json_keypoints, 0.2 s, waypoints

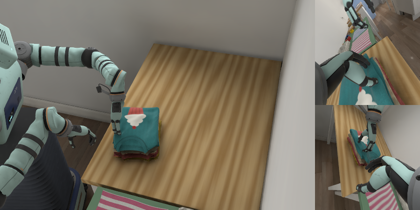R 459 -185 158, -10 -4 -99, 91 40 -10, 49, tips 13 9 104, 18 70 105, 4 70 105. L 567 -56 100, 0 0 -100, -7 100 0, 42, tips 13 -12 104, 18 -67 105, 4 -67 105. Base. Camera 861 -998 1211, -9 69 -72, 100 6 -7
{"right": {"points": [471.0, -180.7, 277.8, 428.1, -199.1, 162.1, 490.7, -171.6, 154.9], "thumb": [12.5, 8.7, 104.3], "index": [18.0, 70.0, 105.1], "middle": [3.7, 70.1, 105.2]}, "left": {"points": [567.5, -55.7, 220.1, 565.0, -25.1, 100.0, 569.6, -86.7, 100.1], "thumb": [12.6, -12.3, 104.5], "index": [17.8, -66.5, 105.2], "middle": [3.6, -66.7, 105.4]}, "base": [0.0, 0.0, 0.000]}

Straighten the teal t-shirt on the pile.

{"right": {"points": [472.0, -180.4, 277.7, 428.6, -199.2, 162.3, 490.2, -171.6, 154.6], "thumb": [12.3, 8.5, 104.3], "index": [17.9, 69.6, 105.1], "middle": [3.7, 70.0, 105.2]}, "left": {"points": [567.4, -55.9, 206.1, 565.0, -25.1, 86.1, 569.6, -86.8, 86.1], "thumb": [11.9, -12.0, 104.4], "index": [16.9, -66.5, 105.2], "middle": [3.6, -66.6, 105.4]}, "base": [-0.1, 0.0, 0.000]}
